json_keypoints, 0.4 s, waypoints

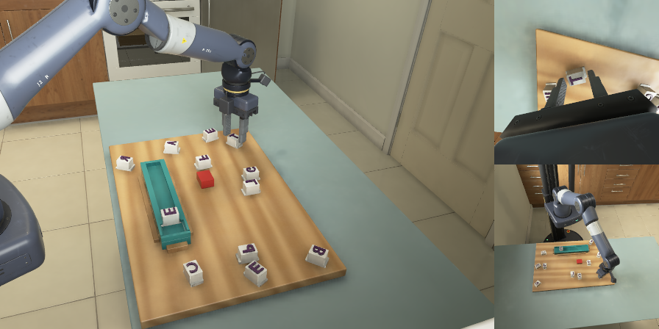R 695 -2 54, 0 0 -100, 11 -99 0, 44. Base. Camera 25 -729 623, 59 59 -56, 73 -68 5
{"arm": {"points": [694.5, -2.5, 173.5, 691.2, 29.7, 53.6, 698.2, -33.9, 53.4]}, "base": [0.0, 0.0, 0.000]}

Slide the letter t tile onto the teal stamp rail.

{"arm": {"points": [694.6, -2.4, 167.5, 692.5, 18.7, 47.6, 696.8, -22.9, 47.5]}}
